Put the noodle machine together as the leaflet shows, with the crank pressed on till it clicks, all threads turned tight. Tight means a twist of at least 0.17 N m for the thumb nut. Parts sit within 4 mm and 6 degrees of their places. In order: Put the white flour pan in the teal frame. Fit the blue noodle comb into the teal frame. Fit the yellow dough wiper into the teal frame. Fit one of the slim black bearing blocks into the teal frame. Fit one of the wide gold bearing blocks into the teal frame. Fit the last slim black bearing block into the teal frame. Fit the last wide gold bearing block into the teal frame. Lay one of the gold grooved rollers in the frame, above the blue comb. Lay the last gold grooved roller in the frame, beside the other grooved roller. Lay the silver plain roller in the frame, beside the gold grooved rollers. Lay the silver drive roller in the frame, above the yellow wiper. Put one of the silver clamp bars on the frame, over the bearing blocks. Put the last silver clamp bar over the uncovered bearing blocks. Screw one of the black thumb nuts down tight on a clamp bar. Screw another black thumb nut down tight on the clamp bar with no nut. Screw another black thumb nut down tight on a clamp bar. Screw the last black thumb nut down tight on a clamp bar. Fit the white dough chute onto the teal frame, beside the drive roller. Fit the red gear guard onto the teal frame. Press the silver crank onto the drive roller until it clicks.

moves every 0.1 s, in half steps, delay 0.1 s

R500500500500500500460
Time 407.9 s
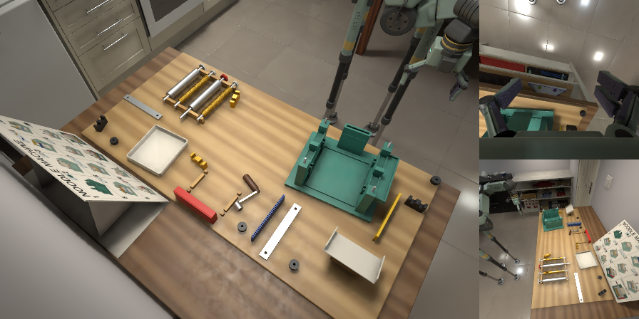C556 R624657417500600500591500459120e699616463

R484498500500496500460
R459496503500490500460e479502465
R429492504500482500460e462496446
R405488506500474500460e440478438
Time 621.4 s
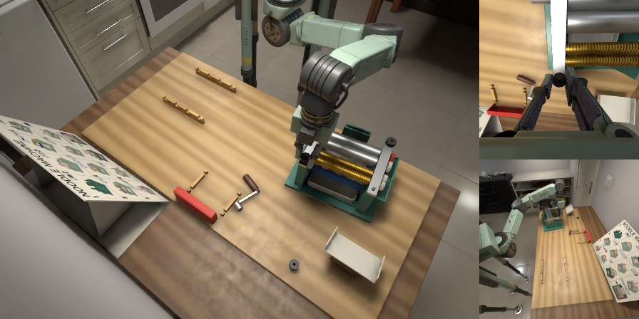C556 R532651359500600500587500451023e583624426

R500502500500500500500
R500502500500492500510
R500502500500450500507
R500500500500406500500
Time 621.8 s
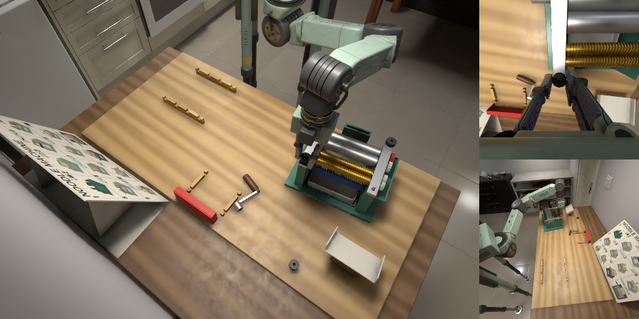C556 R532652359500600500587500451024e583624426

R500498500500384500500
R500498500500380500500
R500500500500378500500
R500500500500380500500
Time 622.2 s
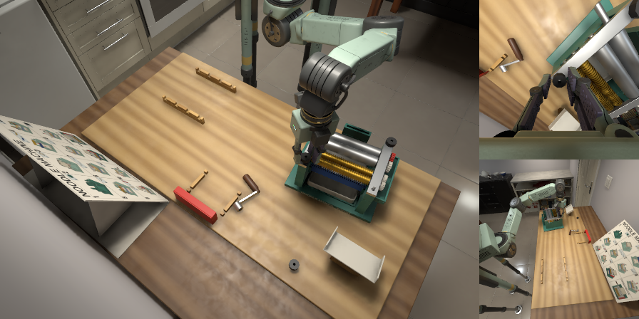C556 R532652359500600500592500539030e583620428

R498500499500382500500
R500500497500380500500
R501500498498380499500
R502500501500382500500
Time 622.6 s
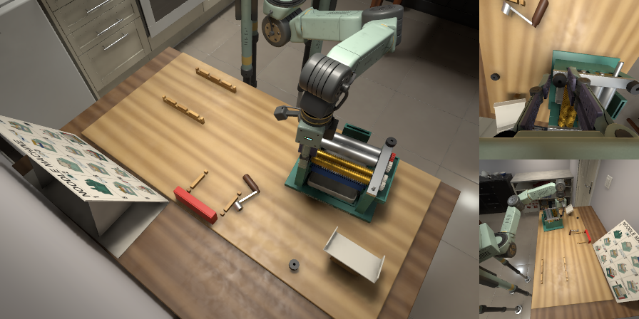C556 R532652359500600501538499593030e582615430

R500498500499378502500e499488507
R500500500500380500500
R501502498500378500500e501504498
R500500500500380500500
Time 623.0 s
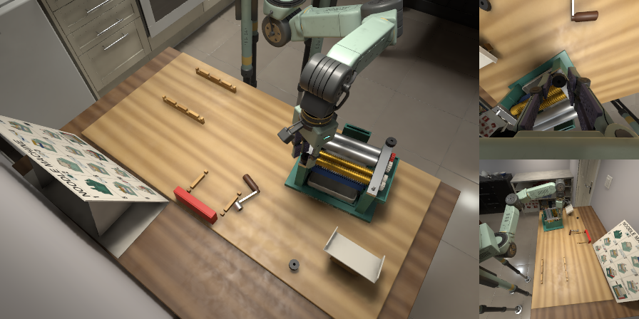C556 R532652359500600501442499581030e581611432

R500500500500380500500e503504500
R502498501498380499500e502500501
R500500500500382500500e503506500
R500500500500382500500e502500501
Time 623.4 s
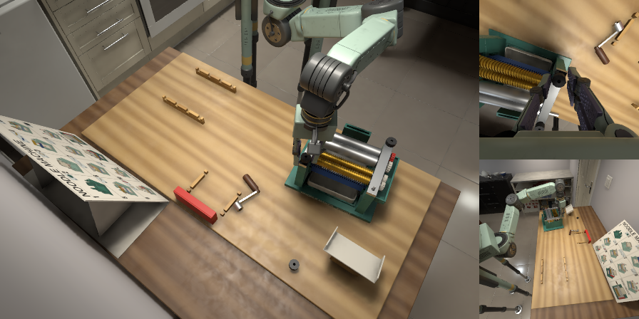C556 R532652359500600500400500505030e581611432

R500500500500382500500e500498503
R502500501500378500500e500498503
R500500500500378500500e502502501
R500500500500378500500e503502500
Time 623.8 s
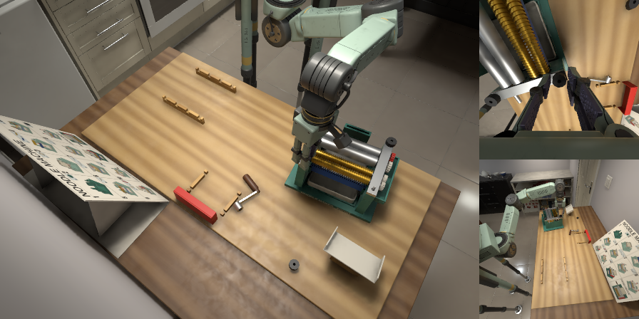C556 R532652359500600500434500425030e581611432

R499500502500382500500e501502498
R500500500500398500485e501506498
R500500500500478500500
R500500500500570500500
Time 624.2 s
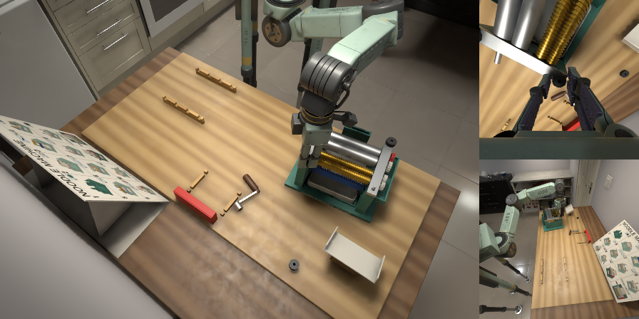C556 R532652359500600500503500400030e582612432

R500500500500610500500
R500502500500618500500
R500502500500620500500
R500500497500620500500
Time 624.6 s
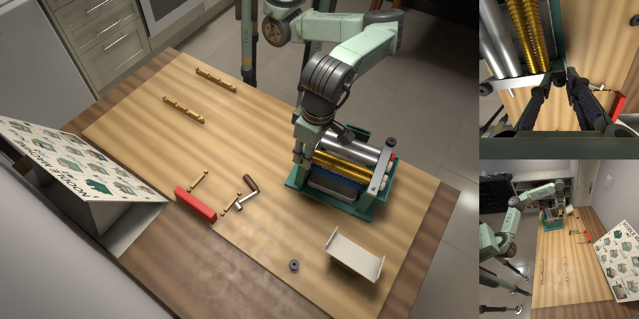C556 R532652359499600500431499428024e583617430

R498500499500622500500
R498500499500620500500e500504497
R498500499500620500500
R498500499500618500500e498506496
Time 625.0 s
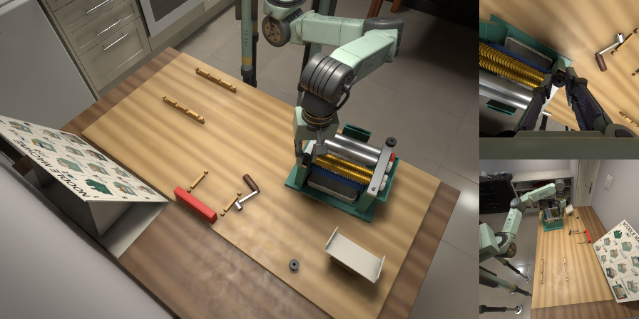C556 R532652359500600501400500499023e583620427

R498500499500618500500e497496500
R498500499499622502500
R498500499499620502500e502500501
R498500499500622500500e501492506
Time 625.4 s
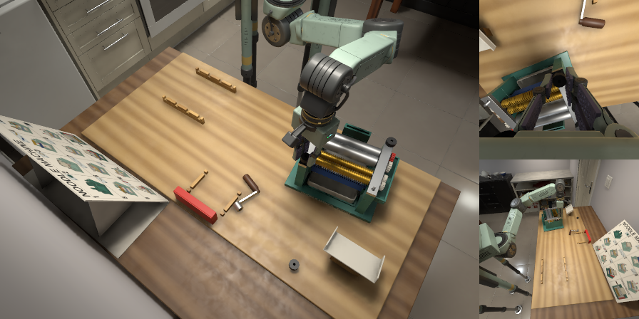C556 R532652359500600501446499584023e583621427

R497500500500618500500
R499500502500618500500e500500500
R499500502500620500500e500496503
R499500502500620500500
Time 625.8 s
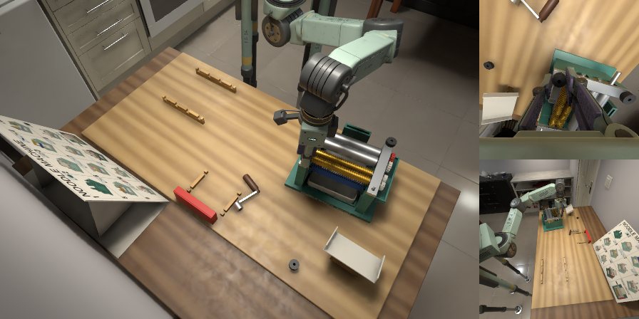C556 R532652359500600500533500595023e583621427

R499500502500618500500e500498500
R499500502500618500500e500494503
R499500502500622500500
R500500500500620500500e501502498
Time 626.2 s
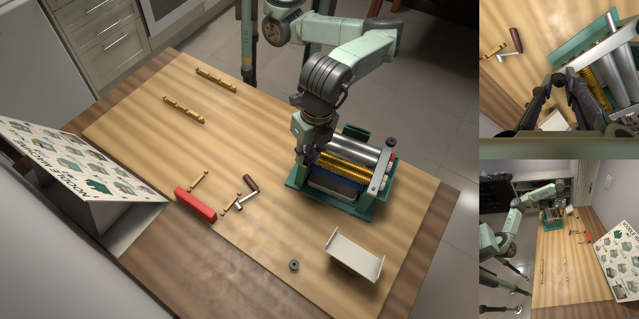C556 R532652359500600500594500534023e583620428

R500500500500622500500e500494503
R500500500500610500500
R500500500501568498500
R500500500500526500500
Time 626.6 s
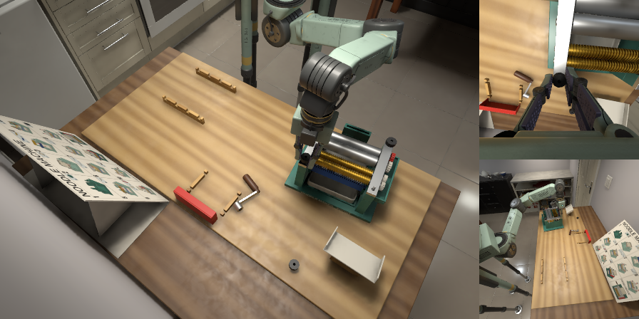C556 R532652359500600500592500460023e583621427

R500500500500504500500
hold
R500500500500492500510
R500500500500450500507
